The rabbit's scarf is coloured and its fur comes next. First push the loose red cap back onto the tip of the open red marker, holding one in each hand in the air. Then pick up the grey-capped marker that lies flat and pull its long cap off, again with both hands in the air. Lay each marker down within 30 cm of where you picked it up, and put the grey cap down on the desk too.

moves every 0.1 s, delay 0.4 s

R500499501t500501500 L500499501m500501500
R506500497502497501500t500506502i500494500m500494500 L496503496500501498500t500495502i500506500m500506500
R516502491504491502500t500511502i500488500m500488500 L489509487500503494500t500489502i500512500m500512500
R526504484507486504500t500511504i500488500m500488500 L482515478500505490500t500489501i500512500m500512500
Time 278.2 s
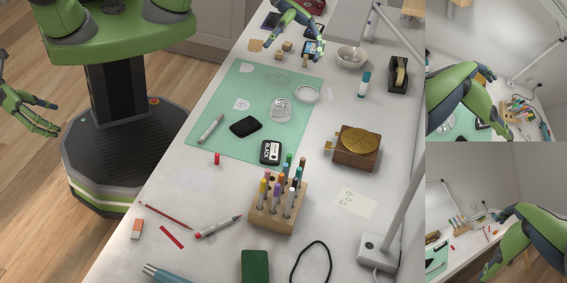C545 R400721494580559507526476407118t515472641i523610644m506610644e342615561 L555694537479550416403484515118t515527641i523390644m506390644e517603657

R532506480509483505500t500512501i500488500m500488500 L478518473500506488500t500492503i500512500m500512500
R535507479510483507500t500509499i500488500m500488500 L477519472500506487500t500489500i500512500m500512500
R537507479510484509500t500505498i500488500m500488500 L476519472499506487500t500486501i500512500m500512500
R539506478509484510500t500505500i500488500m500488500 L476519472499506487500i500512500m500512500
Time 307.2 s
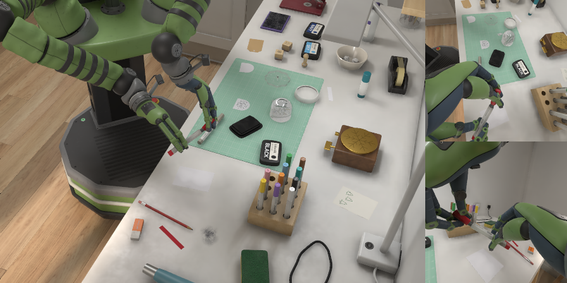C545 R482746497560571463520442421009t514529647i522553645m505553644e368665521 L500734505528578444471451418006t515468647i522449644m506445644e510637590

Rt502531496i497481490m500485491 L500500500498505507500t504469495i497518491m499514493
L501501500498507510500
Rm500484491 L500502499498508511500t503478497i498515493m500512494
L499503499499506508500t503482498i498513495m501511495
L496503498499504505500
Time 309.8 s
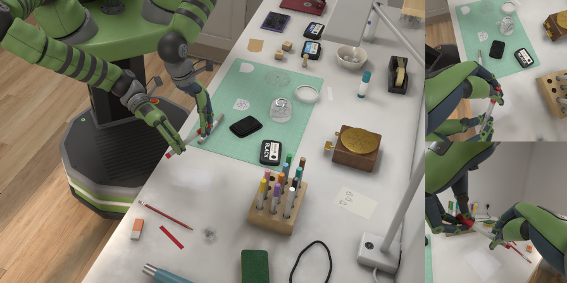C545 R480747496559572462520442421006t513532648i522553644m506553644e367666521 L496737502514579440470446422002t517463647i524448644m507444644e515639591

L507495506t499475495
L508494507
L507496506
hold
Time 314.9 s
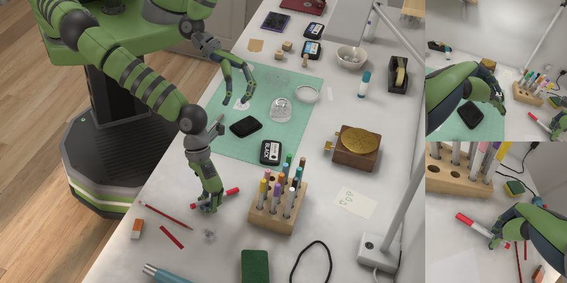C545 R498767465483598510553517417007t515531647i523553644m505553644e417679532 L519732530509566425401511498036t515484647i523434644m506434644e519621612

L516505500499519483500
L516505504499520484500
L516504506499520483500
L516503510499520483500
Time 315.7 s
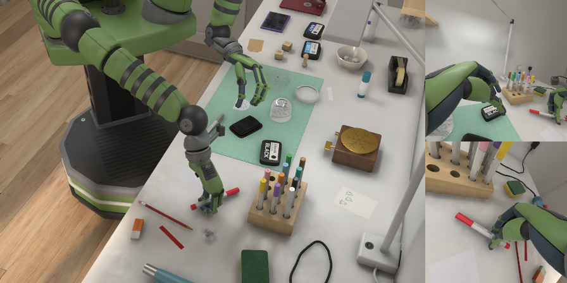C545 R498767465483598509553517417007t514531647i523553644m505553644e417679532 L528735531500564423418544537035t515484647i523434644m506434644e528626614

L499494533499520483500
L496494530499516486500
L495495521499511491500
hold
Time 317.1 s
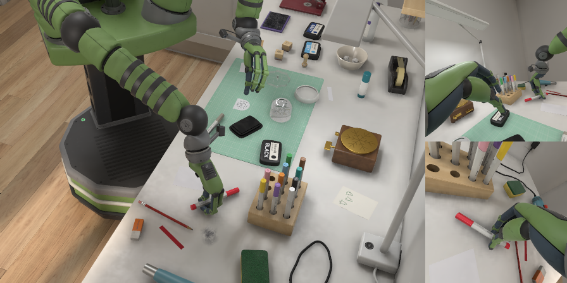C545 R498767465483598509553517417007t514531647i523553644m505553644e417679532 L531734545492565424458567562035t515484647i523434644m506434644e535625623

Rt503528496i497484493m500485492
R499500501501500500500t502514499i498492497m500492496
Rt500499500i499500500m499500500
Ri500501500m499501500
Rt500499500i500502500m500501500
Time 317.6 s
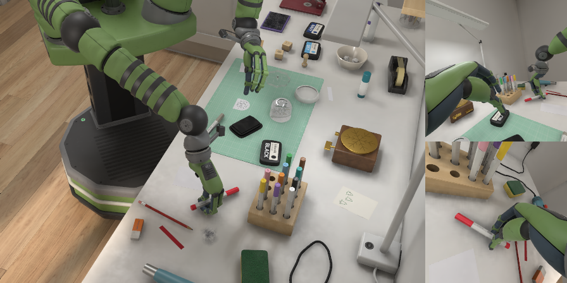C545 R498767465483598509553517417007t514531647i523553644m505553644e417679532 L531734545491565424458567562035t515484647i523434644m506434644e535625623

Rt501500500i501503500m500502499
Rt501499500i500505500m500503499
R499500501t501494500i500510500m500507499
Rt501492500i500510501m501505500
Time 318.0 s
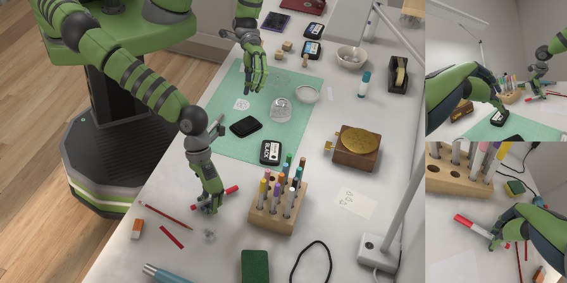C545 R498767465483598510553518417012t513527647i523553644m505554645e417679532 L531734545491565424458567562035t515484647i523434644m506434644e535625623

Ri500510501m501503500
Rt501499500
hold
Ri501506502
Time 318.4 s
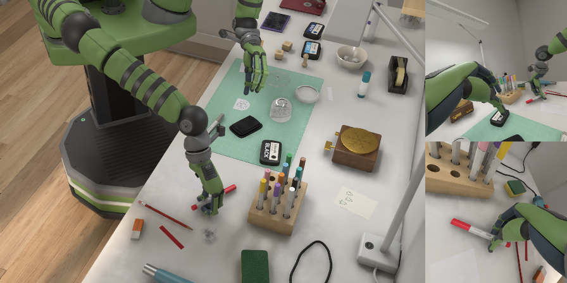C545 R498768465483598510553518417018t514525647i523556643m505559644e417680532 L531734545491565424458567562035t515484647i523434644m506434644e535625623

hold
hold
R499488501t500502500i501502502m500498500 L498501500
R499475502t500501500i500502501m500499500 L497502499
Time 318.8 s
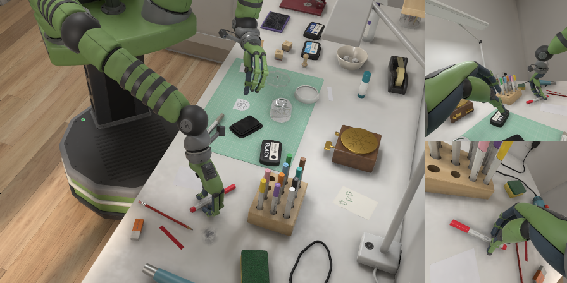C545 R498767465483598510553518417027t515520647i522562643m506562644e417679532 L531734545492565424458567562035t515484647i523434644m506434644e535625623

R499462509499498499500t500507500i500497499m500497499 L496504498
R500457519499496498500t500513500i499491497m500495498 L496504498
R501464537498493497500t500499499i500498500m501500500 L496504498
R502473552498491496500m500502501e477445507 L496504499
R502481564497489495500i501502502 L495504499
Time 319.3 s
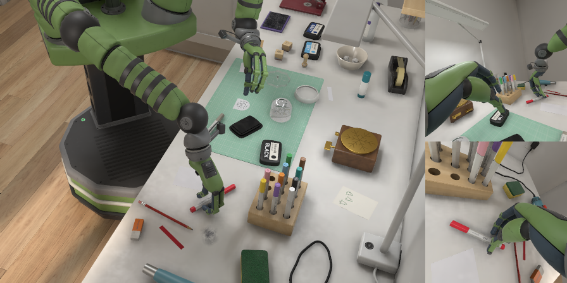C545 R498764465483598510553518417026t515522647i523563644m506560644e417678532 L530735545491565424458567562035t515484647i523434644m506434644e535626623

R502485570498489494500 L495505499
R502486571498488494500 L495505498
R502487571498488494500 L496505498
R502487571498488494500 L496505498
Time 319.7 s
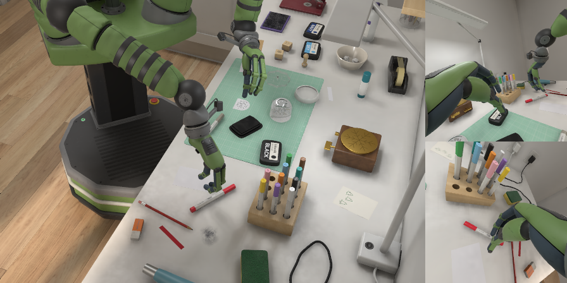C545 R499754476485599507559514421021t515524647i523560643m506560644e411664532 L530736544492565424458567562035t515484647i523434644m506434644e536627621

R503488571498488493500 L496505498
R502490571498488493500 L496504498
R503495571497487493500 L496504498
R502507568497487494500 L496504499
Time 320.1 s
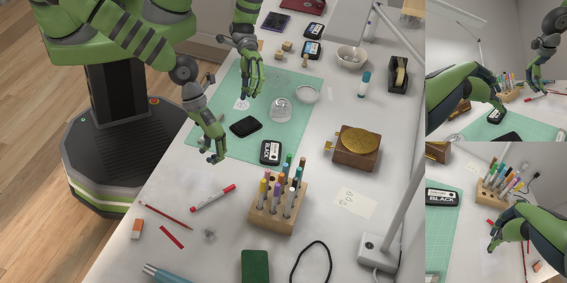C545 R499749497491600502569508428021t515523647i523560644m506560644e405648537 L528738543491565424458567562035t515484647i523434644m506434644e536629619

R502520565497487494500 L496505499
R501534559498488494500e503516489 L496505498
R501540553498489494500e502530479 L496504498
R501532538499492495500e501529479
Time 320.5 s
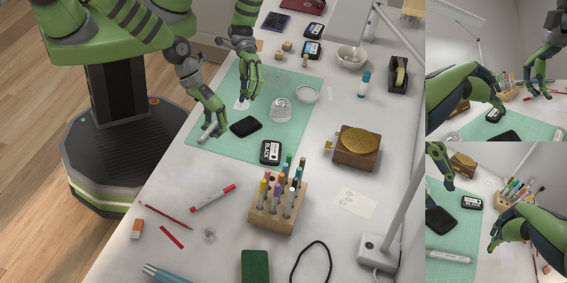C545 R500747518499600499578500438021t515523647i523560644m506560644e403636544 L527740543491565424458567562035t515484647i523434644m506434644e536630617

hold
L498500500
hold
R499500501500499500500
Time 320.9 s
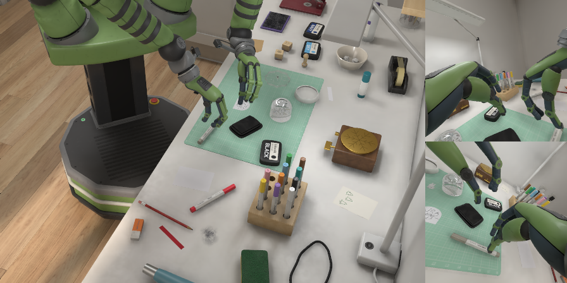C545 R501757535505600496585494448021t515523647i523560644m506560644e404637543 L527741542492565424458567562035t515484647i523434644m506434644e536632615

hold
hold
R500511500 L499499501
R501522500
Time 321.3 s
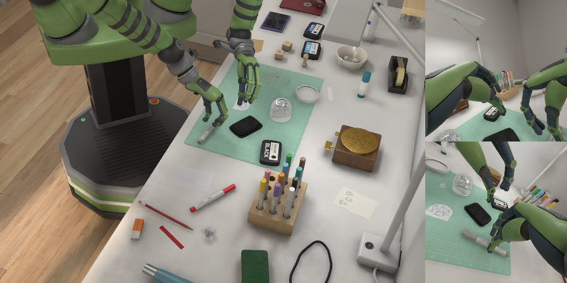C545 R501760539507600496587492451021t515523647i523560644m506560644e404642540 L526742542492565424458567562035t515484647i523434644m506434644e537633615

R501528500
R501524499
R500515499
R499507500
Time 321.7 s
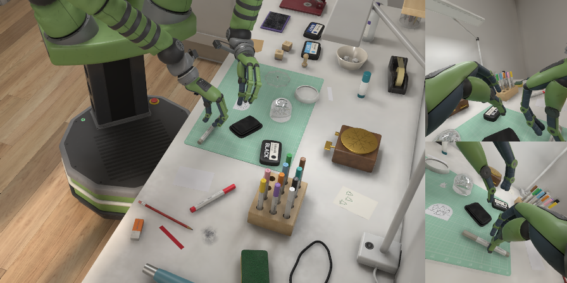C545 R501761539507600496587492452021t515523647i523560644m506560644e404642540 L526742542492565424458567562035t515484647i523434644m506434644e537633615

hold
hold
Rt500503500i500496500m500497500
Rt500505500i500494500m500495500
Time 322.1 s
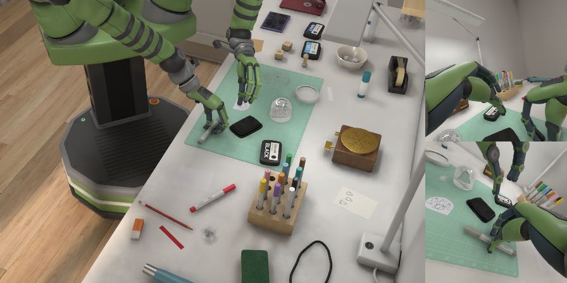C545 R502767539507600496587492452022t515523647i523560644m506560644e407648537 L526742542492565424458567562035t515484647i523434644m506434644e537633615

Rt500505500i500494500m500495500
Rt500505500i500494500m500495500
Rt500505500i500494500m500495500
Rt500501500i500499499m500495500
Ri499497499m500499500
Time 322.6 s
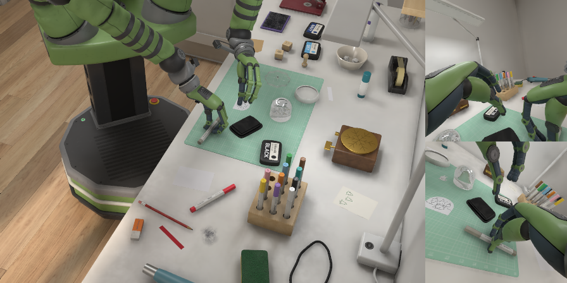C545 R502767539507600496587492452018t515524646i523556644m506557644e407648538 L526742542492565424458567562035t515484647i523434644m506434644e537633614

Rt501508500i498494497m500499498
Ri499494498
Rt501508500i499496498m500499499
Ri499496499
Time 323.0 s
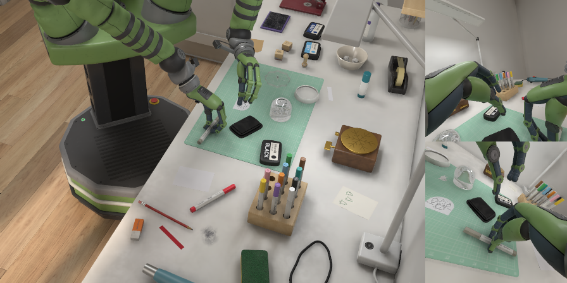C545 R502767539507600496587492452013t515524646i524552644m506552644e407648538 L526742542492565424458567562035t515484647i523434644m506434644e537633614

hold
hold
R498499499500501499500 L496501501
R497494499500504497500 L492504501
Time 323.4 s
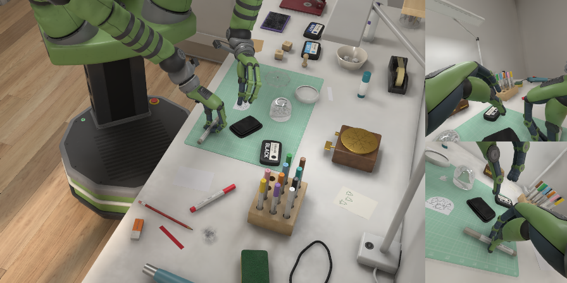C545 R502767539507600496587493452012t515524646i523550644m506552643e407648538 L526742542492565424458567562035t515484647i523434644m506434644e537633615

R496491497500509494500e485506490 L489506501
R494489496501514490500 L488506502
R493490495501517487500 L488506502
R492491495501519486500 L487506502
R492492495501520485500 L487507502
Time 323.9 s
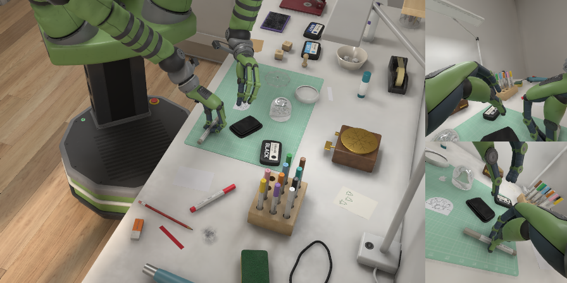C545 R502767539508600496586492450011t515525646i523551645m506552643e407648537 L525743542491565424458567562035t515484647i523434644m506434644e537633614

R492493495501520485500 L487507502
R492493496502520485500 L488507502
R492493496502520485500 L487507501
R493493496502521486500 L488506501
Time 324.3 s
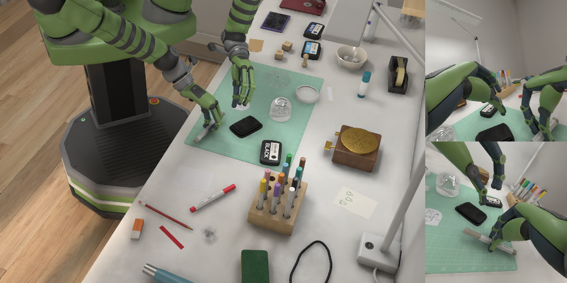C545 R501764537519598496575483436011t515525646i523551645m506552643e401652533 L522745542492565424458567562035t515484647i523434644m506434644e537636611

R493494496501521486500e497522491 L487506501
R493494496501520486500 L488507502
R493495496501519486500 L487507502
R494496497501514490500 L488507502
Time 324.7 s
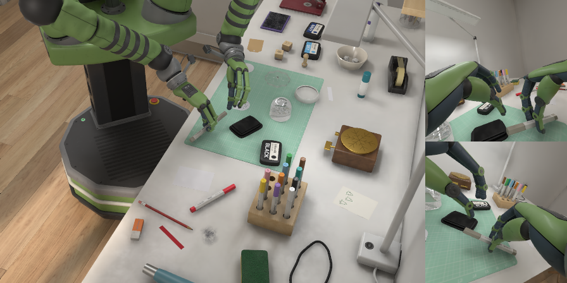C545 R499762535533594492556474421011t515525646i523551645m506552643e397657529 L518747542492565424458567562035t515484647i523434644m506434644e536639608

L488506501
L491505501
hold
hold
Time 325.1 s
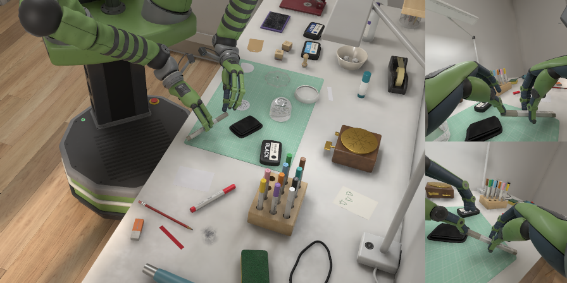C545 R498760533544589486534469411011t515526646i523551645m506552643e396664526 L514749543492565424458567562035t515484647i523434644m506434644e536642605

hold
hold
hold
hold
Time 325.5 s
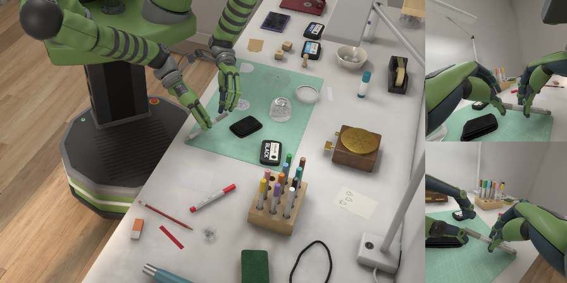C545 R498760533546587484528469409011t515526646i523551645m506552643e396666526 L512751543492565424458567562035t515484647i523434644m506434644e536644603

L497506499499497501500
L494513497497495502500
Rt500506500m500499500 L492518495
L492519493
L493517493
L493516493
L495511495
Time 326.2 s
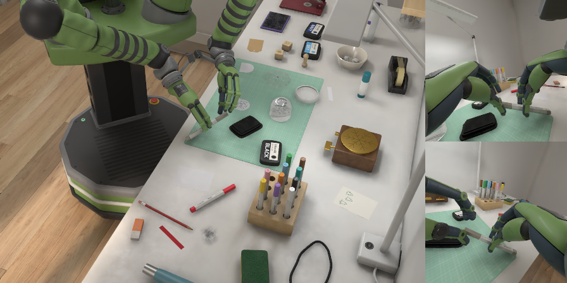C545 R498760533546587484528468409011t515526646i523551645m506552643e396665526 L511752542492564423457567560035t515484647i523434644m506434644e536647601

hold
hold
hold
hold
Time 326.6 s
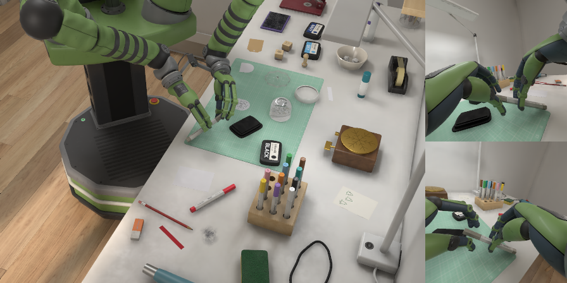C545 R498760533546587484528469409011t514526646i523551645m506553644e396665526 L510758540494562422454568558035t515484647i523434644m506434644e536655596

Lt500495500i500505500m500505500
hold
Lt500495500i500505500m500505500
Lt500495500i500505500m500505500
Lt500495500i500505500m500505500
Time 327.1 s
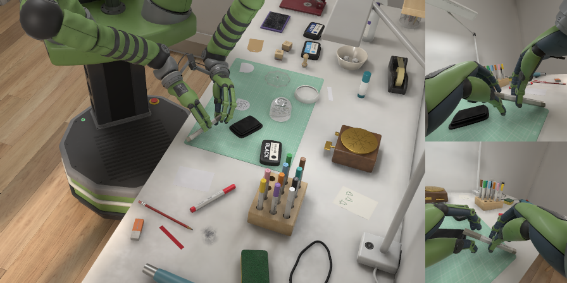C545 R498760533546587484528469409011t514526646i523551645m506553644e396665526 L509760539494562422455568558035t515484647i523434644m506434644e536657595

Lt500495500i500505500m500505500
Lt500495500i500505500m500505500
Lt500501500i500500499m500505500
Lt500501500m500506500
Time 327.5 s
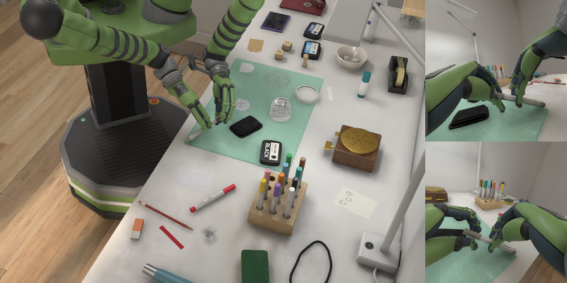C545 R498760533546587484528469409011t514526646i523551645m506553644e396665526 L509760539494562422455568558021t515477647i523442644m506441644e536657595

Lm500506500
Lm500506500
Lt500497500i499501500m500501499
Lt500489500i499506498m500501498
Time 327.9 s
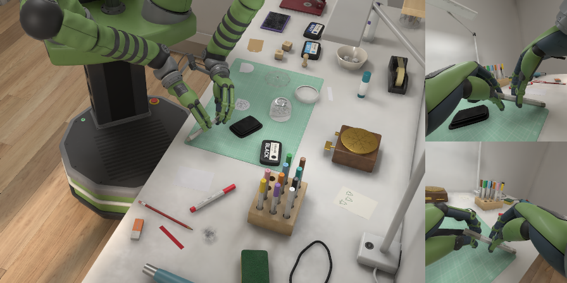C545 R498760533546587484528469409011t514526646i523551645m506553644e396665526 L509760539494562422454568558015t515475647i524444644m506448644e536657595

Lt501482499i498510496m500503497
Lt501482499i498512496
Rt502507500m500498499 Lt501485499i498515495m499505499
Lt500486499i498517494m499506499
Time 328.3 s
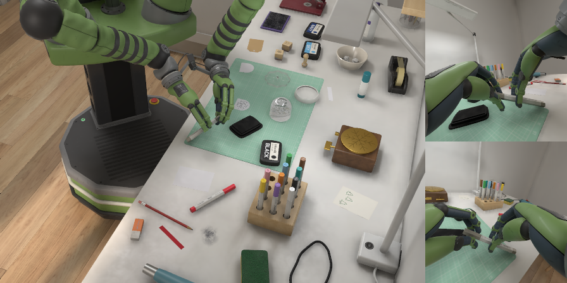C545 R498760533546587484528469409011t514526646i523551645m506553644e396665526 L509760539494562422454568558011t515474647i523443643m506453643e536657595

Rt501509500i499494497 Lt500493499i498514495m500504499
hold
Rt501511500i499493497m500498499 Lt500490499i498514495
L499499501500500500500t500486498i498514494m500503498
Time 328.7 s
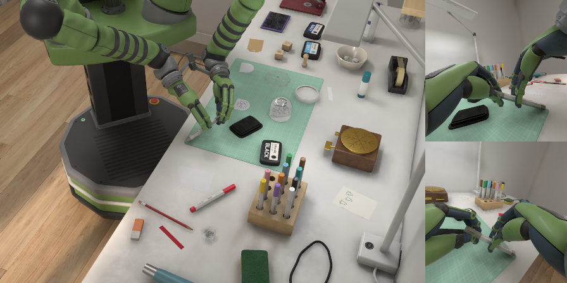C545 R498760533546587484528469409011t515526646i523551645m506552644e396665526 L509760539494562422454568558001t515466647i523444644m506455642e536657594

Rt500506500i499497499m500499500 Lt500484498i497515493m499504498
Rt499500500i499500500m500501500
Rt500499500i500501500 Li497516493
Rt500498500i500502500m500502500 Lm500504498
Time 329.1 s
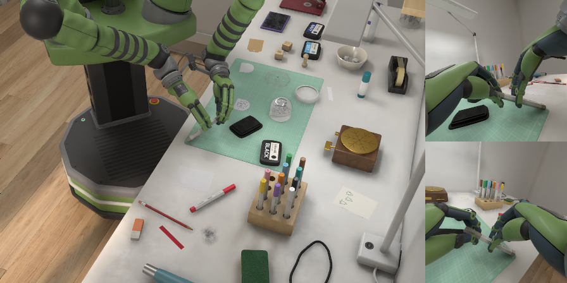C545 R498760533546587484528469409010t515526646i523550644m506551643e396665526 L509760539494562422454568558002t515467647i523445644m506457642e536657594

Rt500498500i500502500m500503500 Lt500492499i499512495m500502499
Rt500497500i500503500m500504500
Rt500492500i500511500m500509500
Rt500492500m500508500 Lt501488499i498513495m500503499
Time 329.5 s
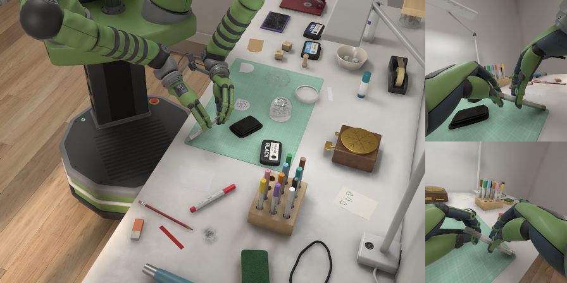C545 R498760533546587484528469409013t515524646i523551644m506552643e396665526 L509760539494562422454568558001t515466647i522445644m505457642e536657594

Rt500493500
Rt500499500
Rt500503500 Lm500504498
Rt500505500
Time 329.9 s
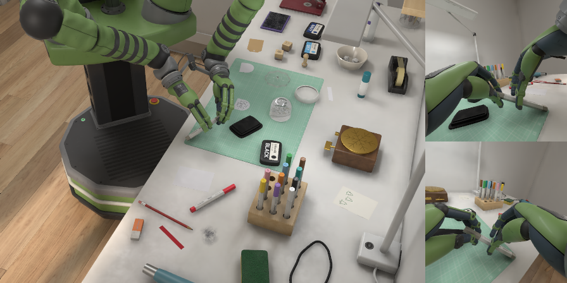C545 R498760533546587484528469409027t515518647i523559644m506560643e396665526 L509760539494562422454568558002t514468646i523445644m506456642e536657594

hold
hold
hold
R499504502506498502500i500496499m500498500
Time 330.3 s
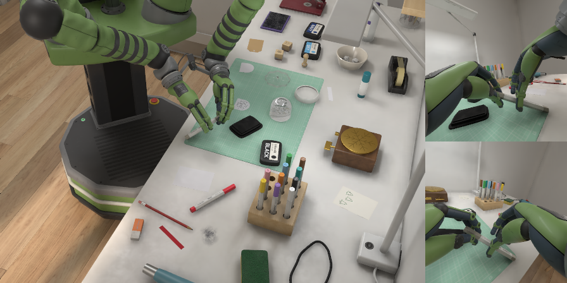C545 R498760533546587484528469409032t515516647i523563644m506563643e396665526 L509760539494562422454568558002t514467646i523446644m506456643e536657594

R499508503511496505500t501500500i500494499m500495500
R499508502516494508500t500499500i500494500
R500504500518493508500i500495500m500495500
R500500499514494506500i500495500m500495500
Ri500495500m500495500
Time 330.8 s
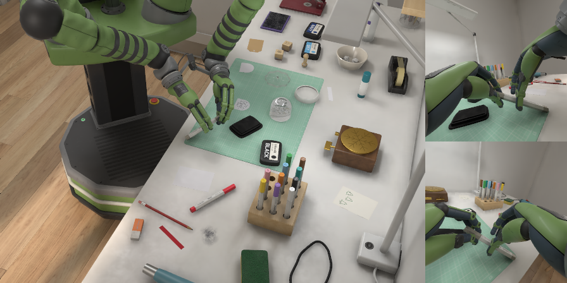C545 R498760533546588485528469409029t515518647i523562644m506562643e396665526 L509760539494562422454568558002t514467646i523445644m506456643e536657595

R500498501i500495500m500495500
Ri500495500m500495500
Ri500500499m500495500
Rm500495500
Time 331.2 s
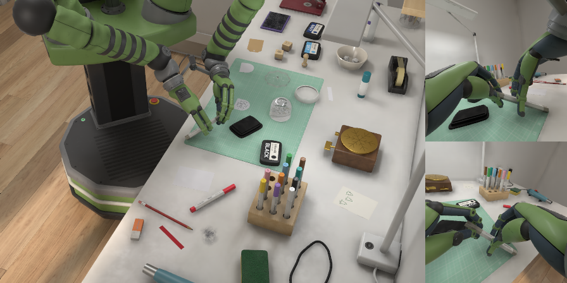C545 R497762534539592502536487408023t515517647i523555644m506556644e392662526 L509760539494562422454568558002t514467646i523446644m506456643e536657595

Rt500503500i499497499m500499499
Rt500510501i499492498m500498498
Rt501518501i498488496m499496497 Lt503486499i498513494m500506496
Rt501522500i497486494m499494497
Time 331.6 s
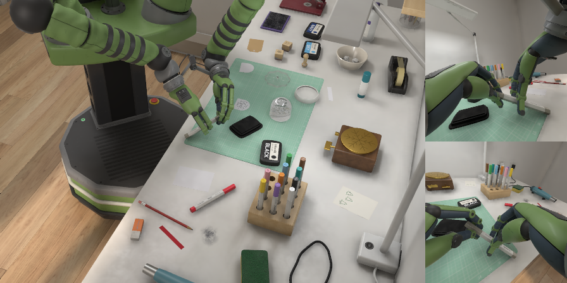C545 R497762534538593506538490408018t515517647i523551644m506550644e391661526 L509760539494562422454568558002t514467646i523446644m506455643e536657595

R499497500t501524499i496484493m499492496 L500497499t503483498i497514493m499507496
R501486495t502526498i496483491m500491495e494493501 L502486494t502478497i496517492m499508496
R503473489t502527498i496481491m500489495e492484504 L504474488t502480498i496516493m499507497
R505463483e490476507 L505462483t503482498i497515493
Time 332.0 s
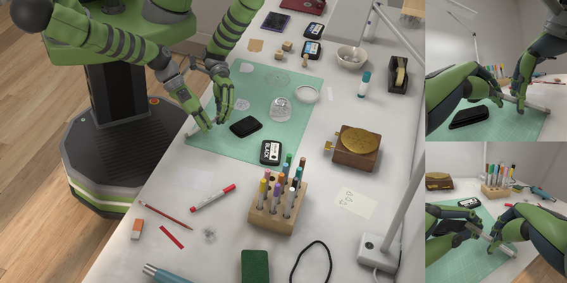C545 R497762534538593506538490408012t515522647i523549644m506549643e391661526 L509760539494562422454568558002t514467646i523446644m506455643e536657595

R505458481e490471510 L506457481t503479497i497517492m500508496
R506456481e490470511 L506455480t503476496i497519491m500508495
R506457482e491471512 L506457481t503474496m500509495
R504468487e493480508 L504468486
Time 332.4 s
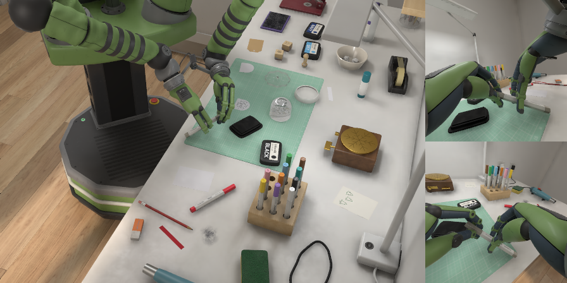C545 R498759533538593506538490408010t515524647i524549644m506549644e390659526 L509757538494562422454568558000t514466647i523446644m506456642e535653596

R502480493e496489505 L502481492
hold
Rt503527498i494480490 Lt503482498i497516493m499507496
hold
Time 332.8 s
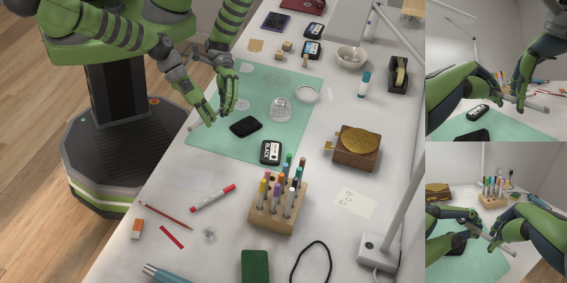C545 R500747527537593506537490408010t515524648i525549644m506549644e387650529 L511744532494562422455568558000t514466647i523446644m506456642e532640603

Lt503478497i497518492m499508496
L500500500t503475496i497520490m499509495
R499499502 L503499500
R497500501t501527497i488480489m499490494 L506497501
